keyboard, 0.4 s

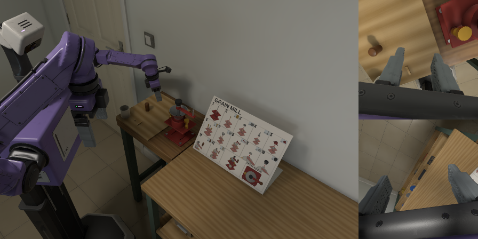R -216 484 525, 0 100 0, 7 0 100, 94. L -117 883 1209, 16 98 7, 24 3 -97, 45. Base. Camera 1085, 0 66 75, 100 1 0

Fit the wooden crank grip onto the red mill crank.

L> a54 f44 w51 i1 q13 l5
